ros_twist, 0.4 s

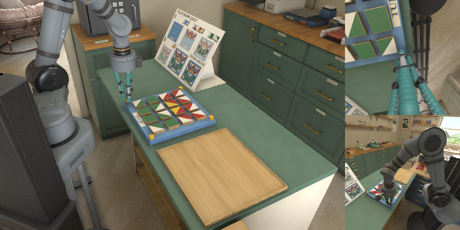R 440 -37 53, 0 0 -100, -99 17 0, 17. Base. Camera -411 -568 671, 76 29 -58, 36 -93 0

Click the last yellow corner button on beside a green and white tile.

twist: {linear: {x: 0.000, y: -0.001, z: -0.021}, angular: {x: 0.00, y: 0.00, z: 0.00}}
gripper: {position: 0.010}
cmd_vel: {linear: {x: 0.000, y: 0.000}, angular: {z: 0.000}}
